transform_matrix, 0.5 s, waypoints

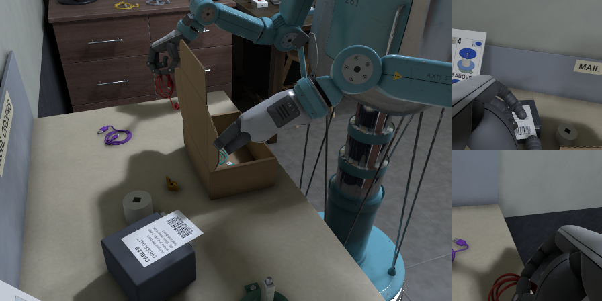R 451 -412 96, 38 33 -86, 53 -84 -9, 0, tips 18 36 107, 19 51 108, 7 44 66. L 588 120 215, 19 -68 -71, -96 -26 0, 16, tips 17 -25 107, 17 -69 108, 6 -43 74. Base. Camera 913 575 577, -47 -67 -57, -82 57 1
right matrix: 0.755 0.534 0.381 0.451 0.426 -0.841 0.334 -0.412 0.499 -0.090 -0.862 0.096; gripper: 0.000; thumb: 0.018 0.036 0.107; index: 0.019 0.051 0.108; middle: 0.007 0.044 0.066
left matrix: 0.186 -0.965 0.185 0.588 -0.686 -0.263 -0.679 0.120 0.703 -0.001 -0.711 0.215; gripper: 0.016; thumb: 0.017 -0.025 0.107; index: 0.017 -0.069 0.108; middle: 0.006 -0.043 0.074
base: 0.000 0.000 0.000

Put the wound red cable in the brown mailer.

right matrix: 0.754 0.536 0.379 0.451 0.427 -0.839 0.336 -0.412 0.498 -0.092 -0.862 0.107; gripper: 0.001; thumb: 0.019 0.043 0.103; index: 0.020 0.045 0.105; middle: 0.007 0.045 0.063
left matrix: 0.187 -0.964 0.189 0.587 -0.686 -0.265 -0.677 0.120 0.703 -0.003 -0.711 0.215; gripper: 0.017; thumb: 0.017 -0.024 0.107; middle: 0.007 -0.043 0.074
